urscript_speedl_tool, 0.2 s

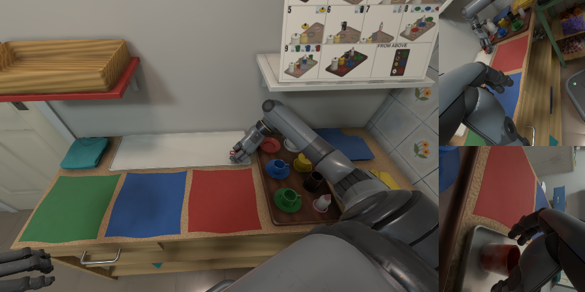R 86 611 519, -45 82 36, -52 8 -85, 74, tips 17 2 124, 28 92 125, 6 92 125, -13 40 66. L -370 422 21, 0 100 0, -79 0 -61, 96, tips 17 13 122, 29 -106 123, 6 -107 125, -18 -107 121. Base. Head -28 48. Camera 659, 0 74 67, 100 0 0

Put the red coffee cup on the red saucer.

speedl(in_tool([0.005, 0.000, 0.007, 0.00, 0.00, 0.00]), a=5) # right
rq_move(59) # right
set_thumb([0.000, 0.000, 0.000]) # right
set_index([0.000, 0.000, 0.000]) # right
set_middle([0.000, 0.000, 0.000]) # right
set_ring([0.000, 0.000, 0.000]) # right
speedl(in_tool([0.000, 0.000, 0.000, 0.00, 0.00, 0.00]), a=5) # left
rq_move(0) # left
set_thumb([0.000, 0.000, 0.000]) # left
set_index([0.000, 0.000, 0.000]) # left
set_middle([0.000, 0.000, 0.000]) # left
set_ring([0.000, 0.000, 0.000]) # left
set_base([0.000, 0.000, 0.00])
set_head([0.00, 0.00])
